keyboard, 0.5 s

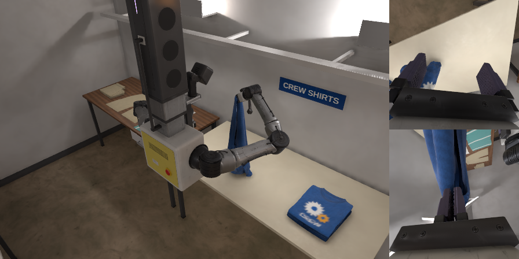R 229 841 1571, -30 63 72, -91 2 -40, 5. L -111 1163 1688, 0 100 0, -20 0 98, 94. Base. Camera 1529, -4 55 83, 100 7 0

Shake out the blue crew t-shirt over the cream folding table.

R> a9 r114 s1 i9 e5 j3 x5 L> a28 f13 w5 e9
